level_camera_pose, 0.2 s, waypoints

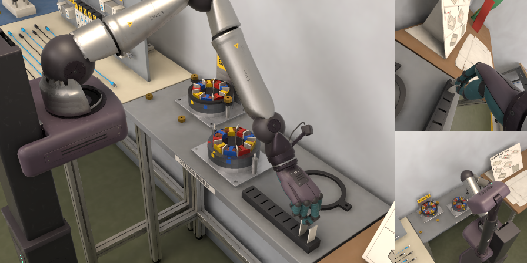R 236 872 856, 4 100 -6, 59 -7 -80, 0, tips 15 40 124, 24 54 126, 6 54 125, -10 41 58, -21 40 53. Base. Camera 1806, -1 58 81, 100 2 0
R559718464504600494559493420000t500500500i500500500m500500500r500500500l500500500 B500500500

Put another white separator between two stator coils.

R559706465504600494560493420000t501512496i499494498m499495498r499501498l500501499
